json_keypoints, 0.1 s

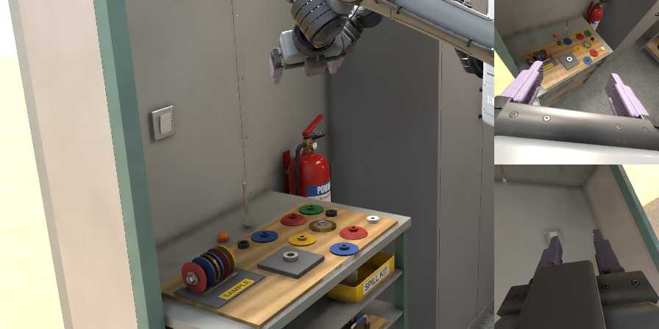R 417 -415 513, 75 3 -66, 15 97 21, 49. L 537 119 613, -3 -84 -54, -100 -2 9, 94. Base. Camera 773 1343 835, -9 -95 -30, -99 12 -7
{"right": {"points": [327.5, -418.2, 591.9, 412.4, -448.4, 505.5, 422.6, -382.0, 519.6]}, "left": {"points": [540.7, 219.4, 677.9, 480.7, 117.1, 618.0, 594.2, 119.9, 608.0]}, "base": [0.0, 0.0, 0.000]}

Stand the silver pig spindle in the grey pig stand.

{"right": {"points": [343.1, -433.9, 561.7, 419.7, -458.7, 468.5, 443.5, -414.6, 493.0]}, "left": {"points": [540.6, 219.3, 677.7, 480.6, 117.0, 617.8, 594.1, 119.8, 607.8]}}
